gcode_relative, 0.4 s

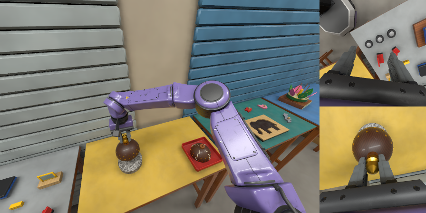R 554 -84 1009, 0 0 -100, 21 98 0, 27. L 321 361 1055, 0 0 -100, 71 71 0, 70. Base. Head -29 36. Camera 127 -42 1483, 71 -39 -58, -48 -88 0

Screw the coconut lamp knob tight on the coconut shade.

T1 G91 G1 X0.2 Y0.5 Z-1.5 A-0.2 B0.1 C-20.0 S16.7
